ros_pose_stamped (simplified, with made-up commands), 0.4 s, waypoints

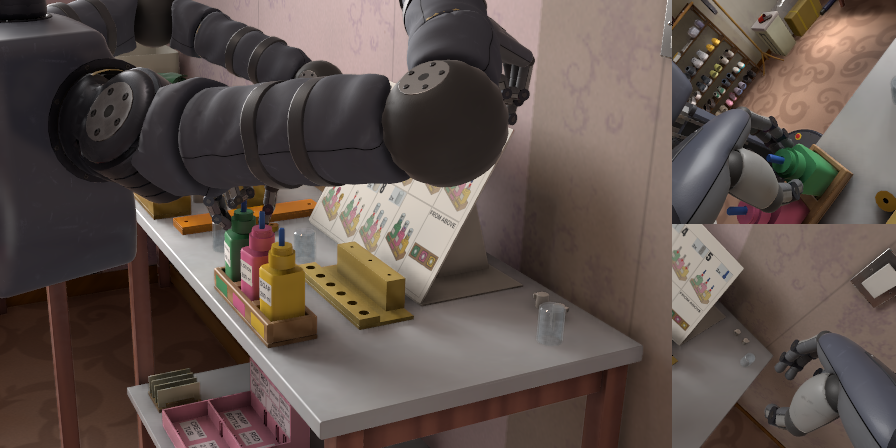R 440 -331 1143, 0 0 -100, 100 -9 0, 38, tips 15 21 125, 24 73 125, 6 73 125, -10 40 66, -21 39 60. L 397 49 939, -1 0 -100, 77 -64 0, 37, tips 15 -21 124, 24 -73 125, 6 -73 126, -10 -43 56, -22 -42 51. Base. Camera -428 -1013 1413, 65 68 -34, 73 -68 1
right_pose: {position: {x: 0.4398, y: -0.3307, z: 1.1432}, orientation: {x: -0.737, y: -0.676, z: -0.001, w: 0.000}}
right_gripper: {position: 0.0375}
right_thumb: {thumb_x: 0.0147, thumb_y: 0.0206, thumb_z: 0.1246}
right_index: {index_x: 0.0242, index_y: 0.0734, index_z: 0.1253}
right_middle: {middle_x: 0.0060, middle_y: 0.0729, middle_z: 0.1254}
right_ring: {ring_x: -0.0098, ring_y: 0.0399, ring_z: 0.0657}
right_little: {little_x: -0.0215, little_y: 0.0388, little_z: 0.0598}
left_pose: {position: {x: 0.3969, y: 0.0494, z: 0.9393}, orientation: {x: -0.907, y: -0.422, z: 0.002, w: 0.002}}
left_gripper: {position: 0.0369}
left_thumb: {thumb_x: 0.0148, thumb_y: -0.0211, thumb_z: 0.1244}
left_index: {index_x: 0.0241, index_y: -0.0728, index_z: 0.1255}
left_middle: {middle_x: 0.0056, middle_y: -0.0733, middle_z: 0.1256}
left_ring: {ring_x: -0.0105, ring_y: -0.0433, ring_z: 0.0555}
left_little: {little_x: -0.0220, little_y: -0.0420, little_z: 0.0505}
base: {forward: 0.0000, left: 0.0000, turn_left: 0.000}

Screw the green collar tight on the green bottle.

right_pose: {position: {x: 0.4398, y: -0.3309, z: 1.1432}, orientation: {x: -0.737, y: -0.676, z: -0.001, w: 0.000}}
right_gripper: {position: 0.0368}
right_thumb: {thumb_x: 0.0148, thumb_y: 0.0207, thumb_z: 0.1246}
right_index: {index_x: 0.0241, index_y: 0.0721, index_z: 0.1253}
right_middle: {middle_x: 0.0060, middle_y: 0.0731, middle_z: 0.1254}
right_ring: {ring_x: -0.0099, ring_y: 0.0408, ring_z: 0.0653}
right_little: {little_x: -0.0215, little_y: 0.0388, little_z: 0.0597}
left_pose: {position: {x: 0.3963, y: 0.0499, z: 0.9395}, orientation: {x: -0.762, y: -0.648, z: -0.001, w: 0.000}}
left_gripper: {position: 0.0371}
left_thumb: {thumb_x: 0.0149, thumb_y: -0.0208, thumb_z: 0.1245}
left_index: {index_x: 0.0240, index_y: -0.0721, index_z: 0.1254}
left_middle: {middle_x: 0.0056, middle_y: -0.0727, middle_z: 0.1255}
left_ring: {ring_x: -0.0104, ring_y: -0.0413, ring_z: 0.0595}
left_little: {little_x: -0.0221, little_y: -0.0405, little_z: 0.0541}
base: {forward: 0.0003, left: 0.0000, turn_left: 0.000}
